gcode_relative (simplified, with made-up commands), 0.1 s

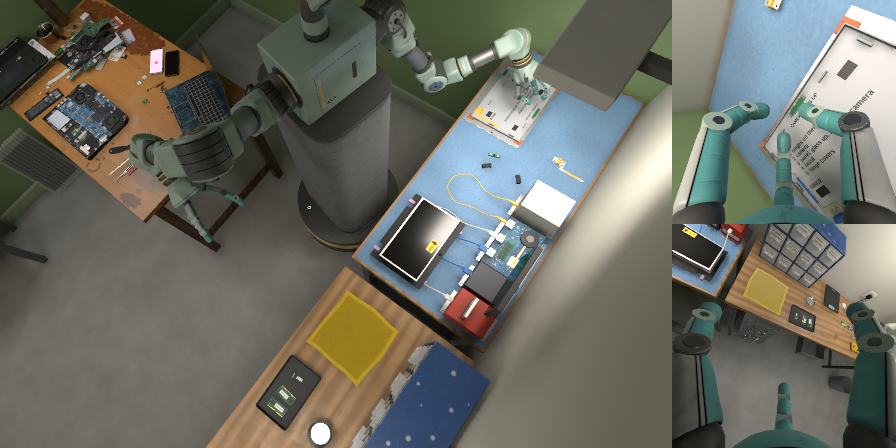R 204 -514 452, 78 4 -63, 11 -99 8, 142, tips 0 -82 147, 71 41 147, -71 41 147. L 416 630 103, 61 13 -78, -20 -93 -32, 39, tips 0 28 146, 24 -14 146, -24 -14 146. Base. Camera 722 -403 1379, -31 12 -94, 64 76 -11

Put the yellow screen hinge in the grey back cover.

T2 G91 G1 X20.0 Y-9.2 Z-0.8 A0.0 B0.0 C0.0 S39.7
